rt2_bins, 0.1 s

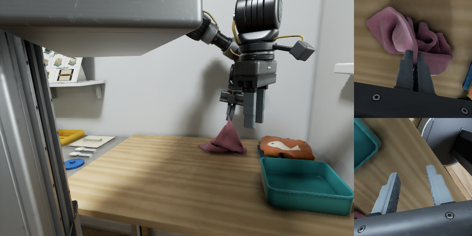R 325 -20 275, 0 0 -100, -87 -50 0, 39. L 560 432 152, -14 10 -98, 66 -73 -17, 3. Base. Camera 38 -364 388, 31 92 -24, 94 -33 -5

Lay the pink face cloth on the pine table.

0 128 128 132 128 128 128 165 128 128 132 128 128 128 255 128 128 128
